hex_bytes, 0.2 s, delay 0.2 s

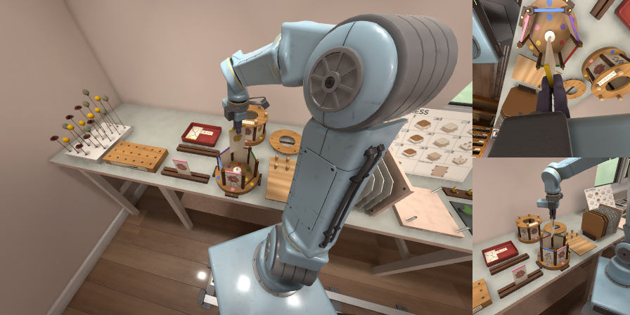R 6 371 459, 0 100 1, -49 -1 87, 4. Base. Head -18 49. Camera 1457, 0 75 66, 100 0 0

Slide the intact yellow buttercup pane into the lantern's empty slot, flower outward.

7C065C90680F7F468BFFF800800800800800
